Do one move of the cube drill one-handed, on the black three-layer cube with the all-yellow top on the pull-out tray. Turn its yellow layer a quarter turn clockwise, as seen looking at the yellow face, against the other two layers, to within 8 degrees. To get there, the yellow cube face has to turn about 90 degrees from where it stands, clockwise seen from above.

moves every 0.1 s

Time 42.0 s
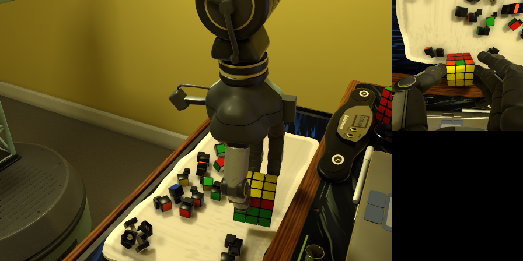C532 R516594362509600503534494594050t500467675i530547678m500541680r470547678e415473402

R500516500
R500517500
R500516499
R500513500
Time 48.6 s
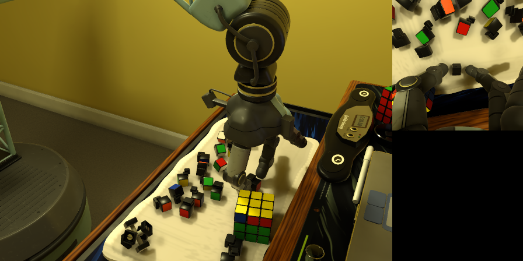C532 R523612388505600506563492577034t500469676i530625656m500526678r470625656e428479412

Rt500512500m500493502
hold
Rm500492501
Rm500489498
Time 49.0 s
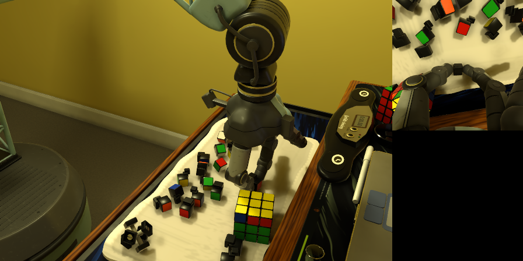C532 R523612388505600506563492577018t500479676i530625656m500520680r470625656e428479412

Rm500490498
Rt500504499m500487496
Rt500506499m500486495
Rt500508497m500485494
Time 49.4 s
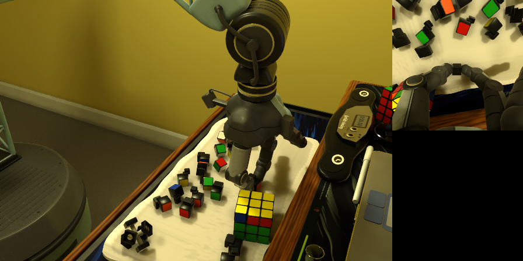C532 R523612388505600506563492577014t500478677i530626656m500516680r470625656e428479412

Rt500511497m500485494
Rt500513495
Rt500515494
hold
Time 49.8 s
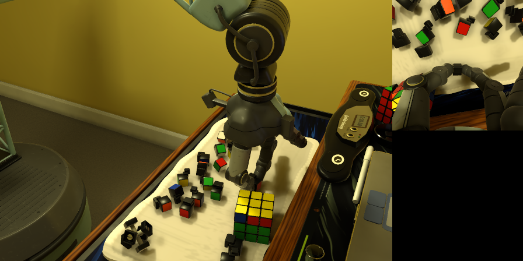C532 R523612388505600506563492577013t500480676i530626656m500517680r470625656e428479412

R499499500
R500497500500498500500
R500496500500495500500
R501496500500486500500
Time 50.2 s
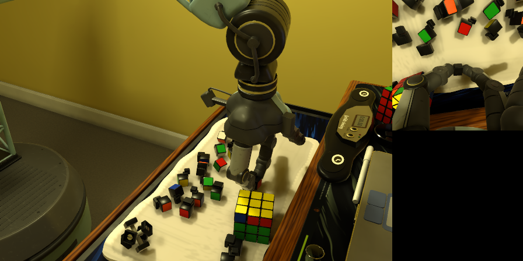C532 R523611388505600507558492581013t500481676i530626656m500518680r470625656e427479412

R501497500500477500500
R501498501500471500500
R501500501500470500500
R501503500500475500500
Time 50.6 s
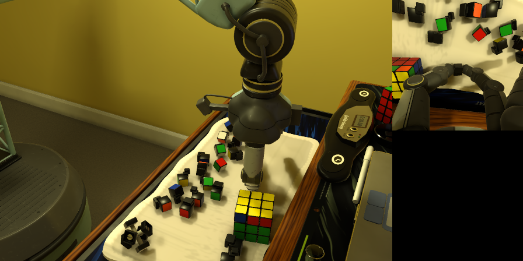C532 R524610388502600508525492597013t500481676i530626656m500518680r470625656e427482409

R501504500500482500500
R501503500500491500500
R500502501
R500502501
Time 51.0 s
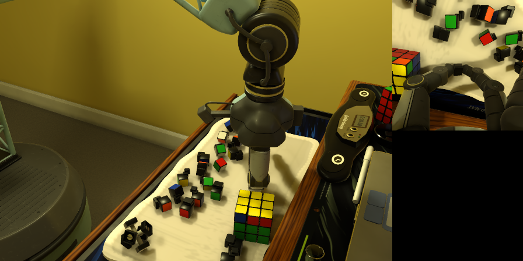C532 R524612388501600509508491599013t500481676i530626656m500518680r470625656e427485408

hold
hold
hold
Rt500486499m500509500
Rt500489498m500508500
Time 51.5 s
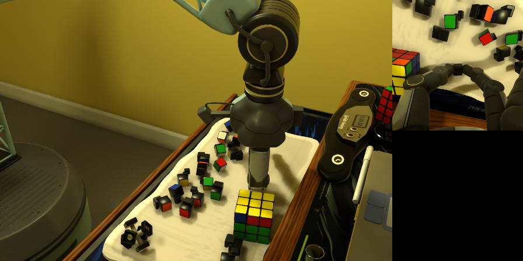C532 R524612389501600509508491599015t500480675i530626656m500518680r470625656e427485408

Rt500490497m500508499
Rt500490500i500502498m500506500
Rt500496502m500502499
Rt500499502
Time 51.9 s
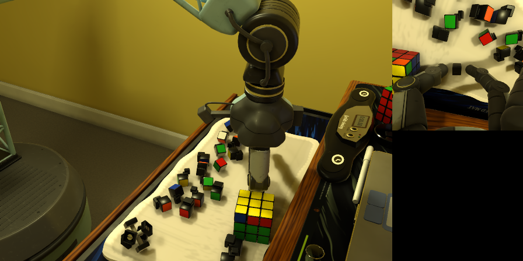C532 R524612389501600509508491599035t500467675i530626656m500526679r470625656e427485408

hold
Rm500500499
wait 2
R499491500500501500500
R497482500500503500500
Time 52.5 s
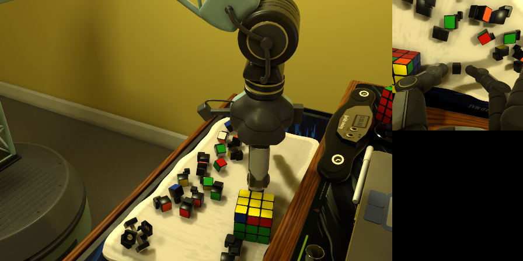C532 R524610389501600508510492599034t500469675i530626656m500526678r470625656e427484408

R491477501500505500500
R486479501500507500500
R481484498500507500500
R478490495501507500500
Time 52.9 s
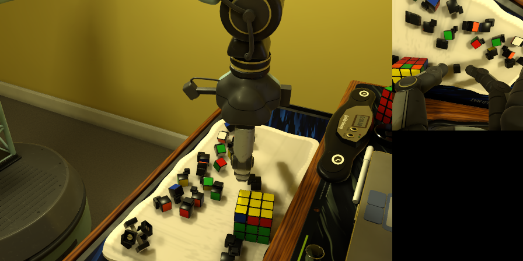C532 R517602388502600508519492598034t500469675i530626656m500526678r470625656e422473408

R477497492501507501500
R478501489500508501500
R482504489500507500500
R487505489500506500500
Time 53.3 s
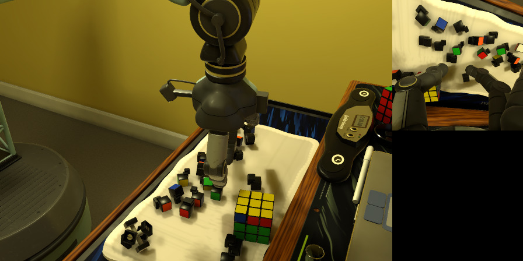C532 R509603384503600508530491595034t500469675i530626656m500526678r470625656e416468405

R492505492500505500500
R496504497500504500500
hold
R500501500
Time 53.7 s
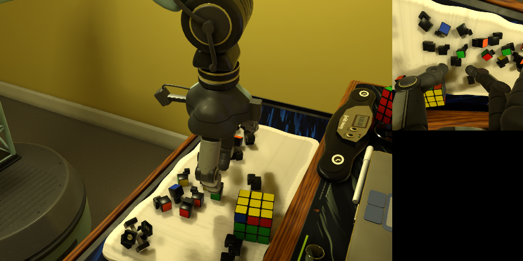C532 R507604383503600508534491594034t500469675i530626656m500526678r470625656e415468405

hold
R500500500
R500500500
R500505500
R500511500
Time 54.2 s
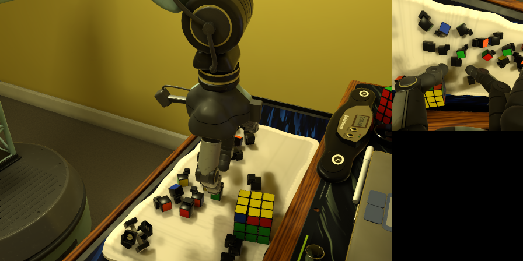C532 R507605383503600508534492594034t500469675i530626656m500526678r470625656e415468404

R500515500
R500515500
R500512500
R500508499
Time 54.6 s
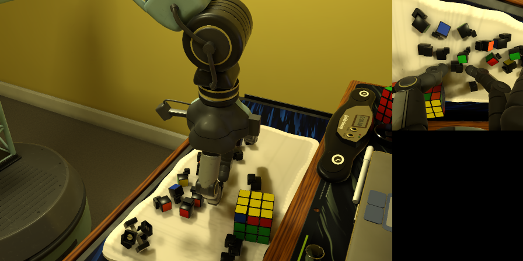C532 R507611383503600508534491594034t500469675i530626656m500526678r470625656e417472404

R500503499
R500501500
hold
hold
Rt500508501m500491500
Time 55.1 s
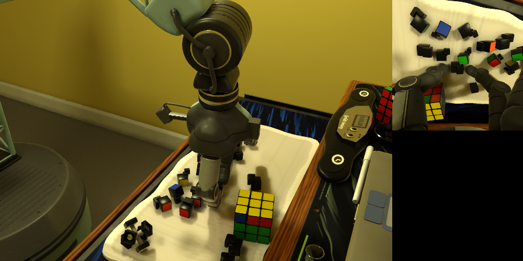C532 R507612382503600508534492594033t500469675i530626656m500526678r470625656e417473404

hold
Rt500507500m500492500
Rt500504500m500495500
Rt500506499m500492499
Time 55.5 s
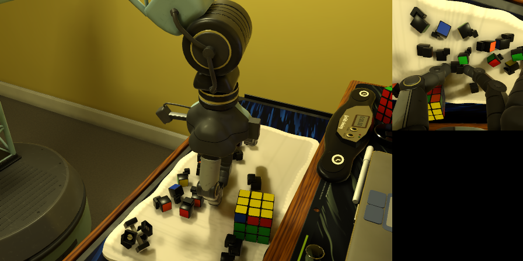C532 R507612382503600508534492594022t500475676i530626656m500520679r470625656e417473404

Rt500508498m500489498
Rt500510497m500487496
Rt500511497m500485495
Rt500513496
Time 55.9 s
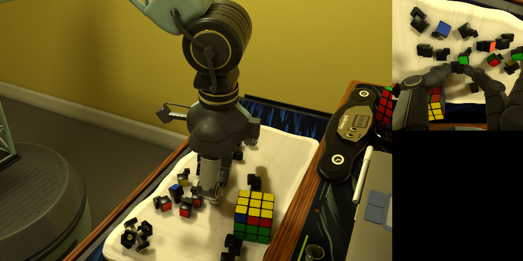C532 R507612382503600508534492594020t500476676i530626656m500520680r470625656e417473404

Rt500513495
hold
hold
R501497500
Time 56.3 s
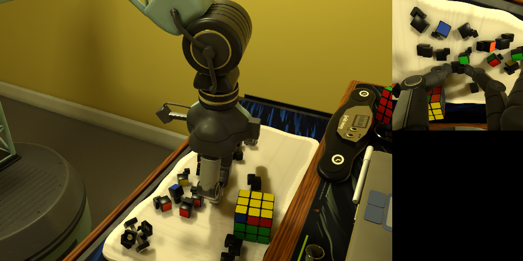C532 R507612382503600508534492594019t500477676i530626656m500521680r470625656e417473404

R502492499
R502484498500502500500
R502480498500503500500
R501486499
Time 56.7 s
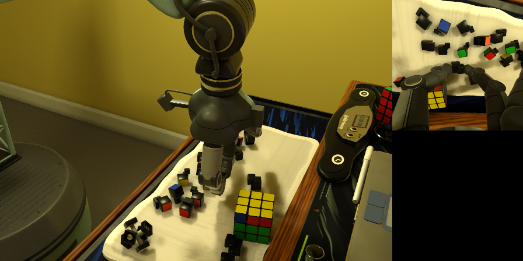C532 R508605382504600508536492593019t500478676i530626656m500521680r470625656e416470405

R501496500501501500500
R500500500
hold
hold
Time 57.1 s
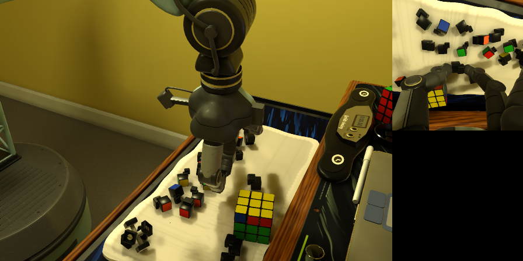C532 R508605382504600508537491592019t500478676i530626656m500521680r470625656e416469404

hold
R500489500500510500500
R500479500500521500500
R500478500500533500500
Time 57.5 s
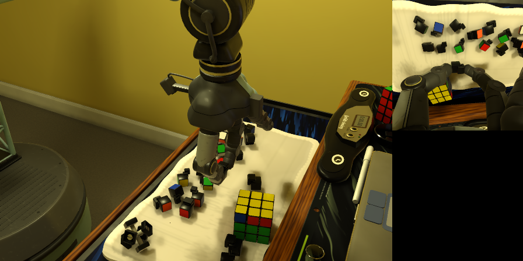C532 R508599382506600507556491582019t500478676i530626656m500521680r470626656e415465406

R499487501500542501500
R500492501500546501500
R500494501500546500500
R499497500500546500500
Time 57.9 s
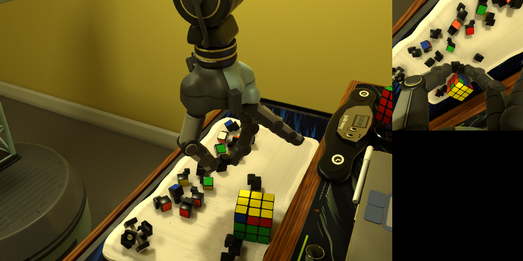C532 R508596382509600503595491528019t500478676i530626656m500521680r470626656e418457416

R500499500500547500500
R500500501500547500500
R500499501500546500500
R500499501500546500500
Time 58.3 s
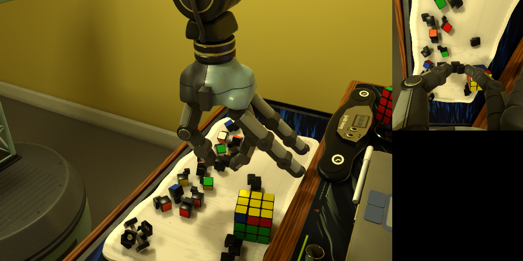C532 R508596382509600498594491468019t500478676i530626656m500521680r470626656e425453427

R500500501500547500500
R500500500500547501500e517501527
R501500500500547501500
R502500500499546500500
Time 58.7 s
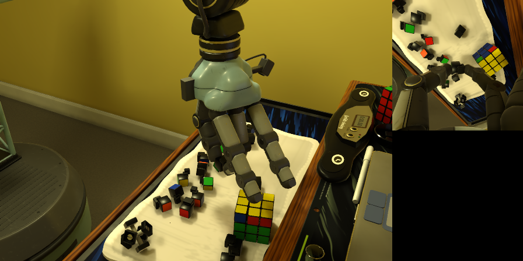C532 R509596382504600493542492410019t500478676i530626656m500521680r470626656e432453438

R506500499499546500500
R509500497500547500500
R512501496500546500500
R514500496500545501500
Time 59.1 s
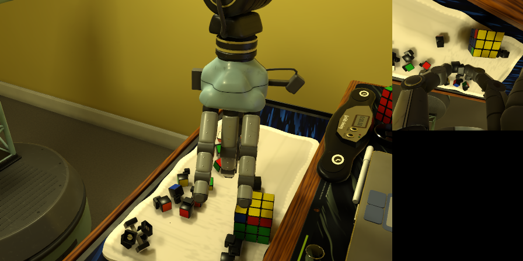C532 R513596381498600492475492404019t500478676i530626656m500521680r470626656e441460448

R515500496500545501500
R514502495499545500500
R513503495499544500500
R511505496500543500500
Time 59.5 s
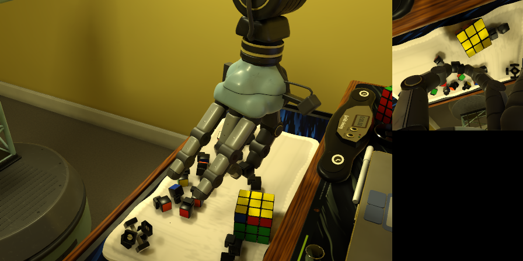C532 R518597379493600495420491441019t500478676i530626656m500521680r470626656e448472452

R508509497500541500500
R504513498500532500500
R502517499500522500500
R501520499499511501500
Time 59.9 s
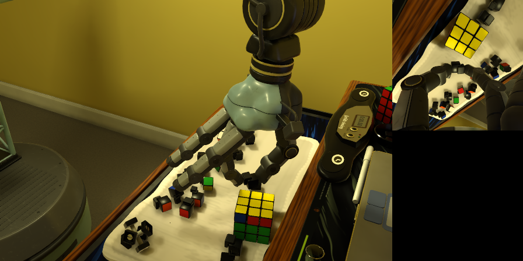C532 R520603378491600499403490480019t500478676i530626656m500521680r470626656e451482451

R501522500499503502500
R501519501
R499516500
R500510499
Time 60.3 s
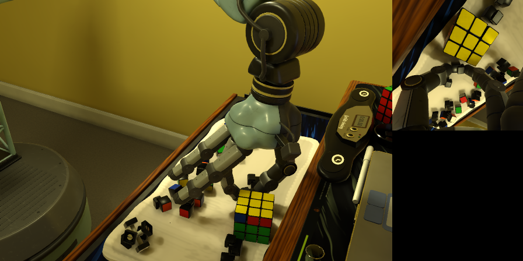C532 R520611378489599498403489480019t500478676i530626656m500521680r470626656e453488450

R500507500
hold
hold
hold
R500500500
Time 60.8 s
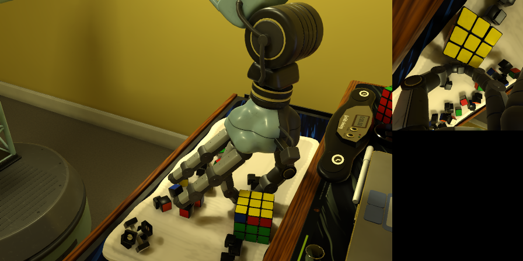C532 R520612378489599498403489480019t500478676i530626656m500521680r470626656e453490450

Rt500487500m500509500
Rt500486499m500508499
Rt500486499
Rt500489500m500507500
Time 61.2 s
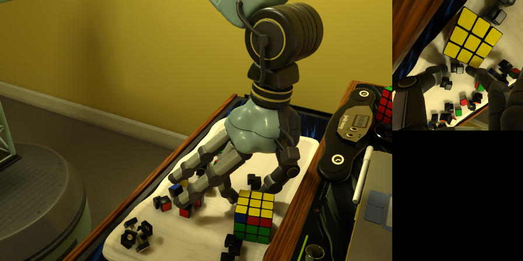C532 R520612378489599498403489480037t500466675i530626656m500527679r470626656e453490450

Rt500497501m500504500
Rt500501501m500502499
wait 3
Rt500501500
hold
hold
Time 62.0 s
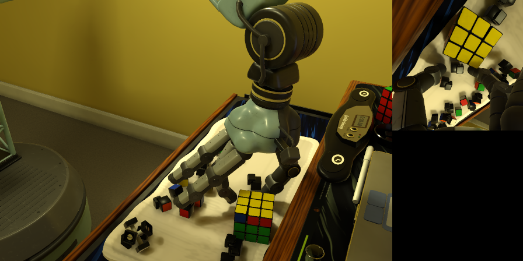C532 R520612378489599498403489480042t500465676i530626656m500531678r470626656e453490450

R500494500
R500488500
R500479500
R499473500500500499500
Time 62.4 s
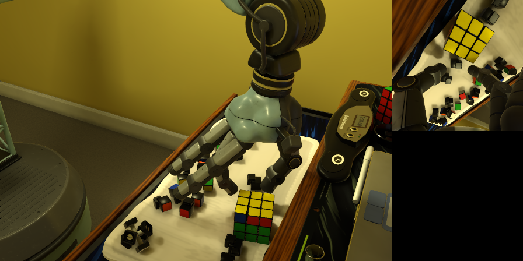C532 R520606378489599498403489480042t500465676i530626656m500531678r470626656e452486451

R497467501498500495500
R494465503496500491500
R492464504495500487500e484445522
R489466505495500485500e479443521
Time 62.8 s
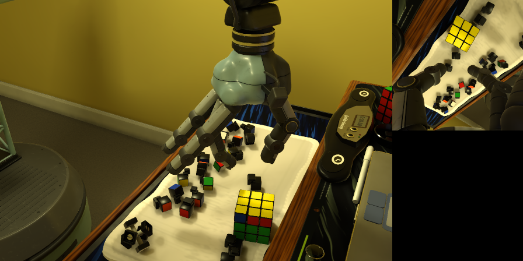C532 R518591379505600492402503480042t500465676i530626656m500531678r470626656e448467457

R485469507494500485500
R481471510494499486500
R477473513495499486500e466446511
R473475514495500485500e464450509
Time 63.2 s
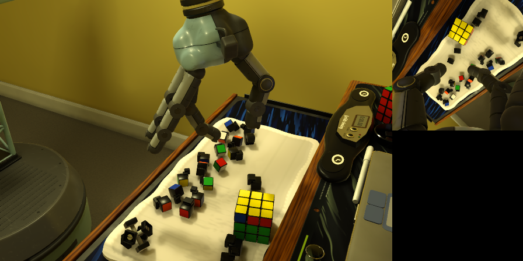C532 R510579384527595484405524478042t500465676i530626656m500531678r470626656e435443463

R474481514495500488500e465459501
R478489511497500492500e470470493
R488495505499500496500e483484493
Re495495497
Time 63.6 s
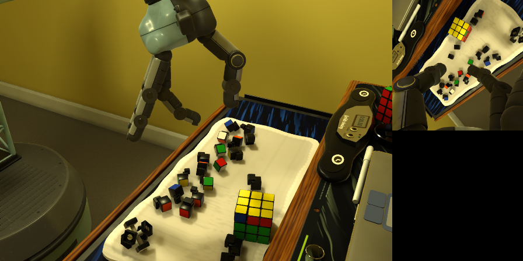C532 R503574388538590480408533477042t500465676i530626656m500531678r470626656e422429462

R500500500
hold
R500500500
hold
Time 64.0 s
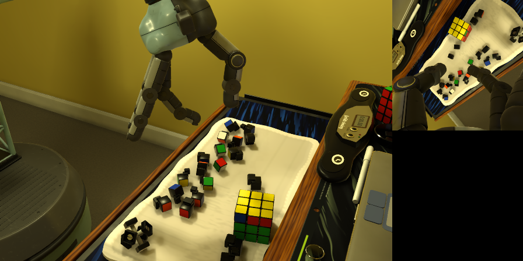C532 R503574388537591480408533477042t500465676i530626656m500531678r470626656e422429462

hold
hold
hold
hold
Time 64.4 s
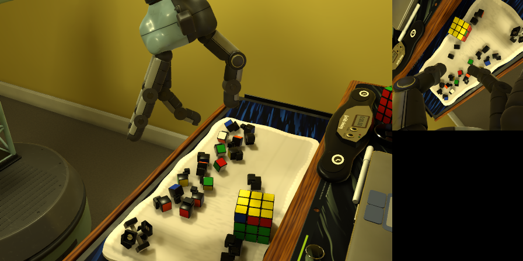C532 R503574388537591480408533477042t500465676i530626656m500531678r470626656e422429462

done
